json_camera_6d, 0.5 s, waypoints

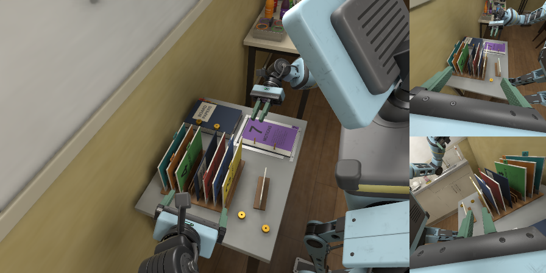R 187 -67 1013, -42 86 -28, -81 -22 55, 20. L -17 150 626, 17 -28 95, 95 31 -9, 110. Base. Camera 900, -6 -66 -75
{"right": {"position": [0.187, -0.067, 1.013], "rotation": [-0.410, -0.457, -0.789, -0.807, -0.221, 0.548], "gripper": 0.020}, "left": {"position": [-0.017, 0.150, 0.626], "rotation": [0.268, -0.910, -0.315, 0.947, 0.309, -0.085], "gripper": 0.110}, "base": [0.000, 0.000, 0.000]}

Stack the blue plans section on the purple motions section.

{"right": {"position": [0.120, -0.049, 0.997], "rotation": [-0.236, -0.216, -0.947, -0.930, -0.231, 0.284], "gripper": 0.020}, "left": {"position": [-0.017, 0.150, 0.625], "rotation": [0.267, -0.911, -0.316, 0.947, 0.308, -0.087], "gripper": 0.110}, "base": [0.000, 0.000, 0.000]}
